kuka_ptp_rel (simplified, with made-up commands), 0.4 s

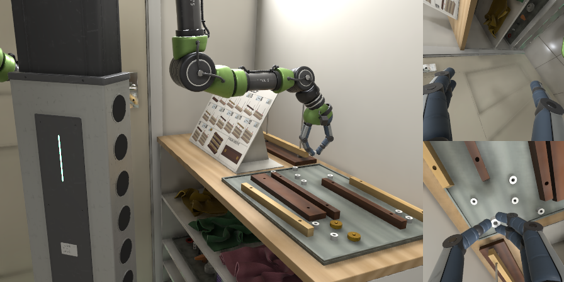R joints 49 -4 94 -15 -52 -156, 336 -556 96, 0 -1 -100, -37 93 -1, 5, tips 0 -11 144, 12 12 146, -12 9 146. L joints -9 -48 111 0 -53 -1, 236 193 66, 76 -13 -64, -63 11 -77, 126, tips 0 75 145, 12 -74 147, -12 -74 147. Torso joints 790. Base. Camera -929 -583 475, 92 27 -28, 29 -96 2

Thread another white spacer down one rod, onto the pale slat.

R: PTP_REL {A1 -7.36, A2 4.28, A3 6.80, A4 -1.34, A5 -11.84, A6 0.85}
R: GRIP(0.0)
L: PTP_REL {A1 0.27, A2 -0.03, A3 0.00, A4 0.07, A5 0.04, A6 -0.30}
